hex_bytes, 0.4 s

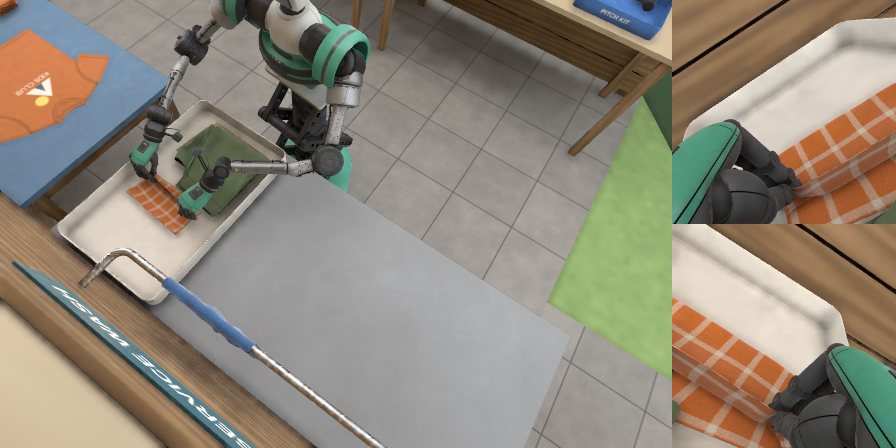R -578 1198 697, -4 96 -27, -60 -24 -77, 0, tips 15 47 123, 22 52 126, 4 49 126, -13 47 122, -28 49 109. L -432 1191 570, -30 95 -6, 67 26 69, 0, tips 14 -50 122, 23 -53 126, 5 -52 126, -13 -47 122, -28 -49 109. Base. Camera 1234, 5 91 41, 100 -6 0

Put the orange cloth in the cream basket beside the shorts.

7F57D08277EA7EE7D8FFF7D16C18E881B8E18757EA87D84380082A8007FF8348007F78378288037F37FEFFF7CD9578E481F71A86F7FE7818338007CC8007FF7CC800800800800
